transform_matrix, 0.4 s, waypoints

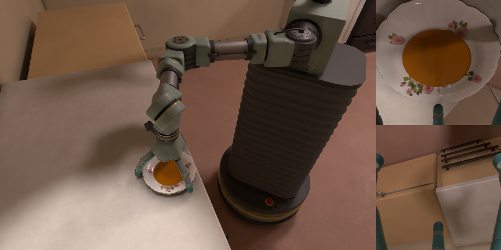R 452 32 1237, 0 0 -100, 0 100 0, 142, tips 0 -82 147, 71 41 147, -71 41 147. L 265 664 933, 0 1 -100, 13 -99 -1, 142, tips 0 94 139, 81 -47 139, -81 -47 139. Camera 15 1051 1586, 31 -63 -71, -89 -45 1
right matrix: -1.000 0.000 -0.003 0.452 0.000 1.000 -0.001 0.032 0.003 -0.001 -1.000 1.237; gripper: 0.142; thumb: 0.000 -0.082 0.147; index: 0.071 0.041 0.147; middle: -0.071 0.041 0.147
left matrix: 0.991 0.134 0.001 0.265 0.134 -0.991 0.006 0.664 0.002 -0.006 -1.000 0.933; gripper: 0.142; thumb: 0.000 0.094 0.139; index: 0.081 -0.047 0.139; middle: -0.081 -0.047 0.139

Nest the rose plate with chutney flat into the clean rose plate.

right matrix: -1.000 0.000 -0.003 0.452 0.000 1.000 -0.001 0.031 0.003 -0.001 -1.000 1.237
left matrix: 0.991 0.135 0.001 0.259 0.135 -0.991 0.006 0.654 0.001 -0.006 -1.000 0.985; thumb: 0.000 0.098 0.136; index: 0.085 -0.049 0.136; middle: -0.084 -0.049 0.136
